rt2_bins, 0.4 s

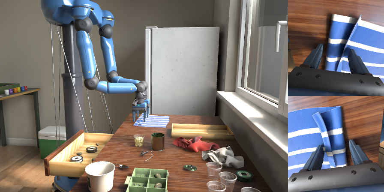R 409 -89 768, -1 1 -100, -100 0 1, 66. L 410 39 769, -1 0 -100, 100 -1 -1, 66. Base. Camera 715 -1664 1215, -17 97 -17, 99 17 0

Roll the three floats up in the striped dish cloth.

0 129 128 124 128 128 128 75 128 128 124 128 128 128 75 128 128 128
